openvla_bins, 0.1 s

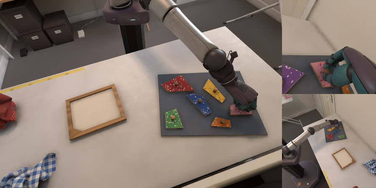R 406 48 622, 28 67 69, 69 36 -63, 9, tips 15 34 124, 24 57 125, 6 58 125, -10 41 57, -22 41 52. Camera 614, -9 -55 -83

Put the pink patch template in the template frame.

128 127 127 128 129 130 0 128 128 128 128 128 128 128 128 128 128 128 128 128 128 128
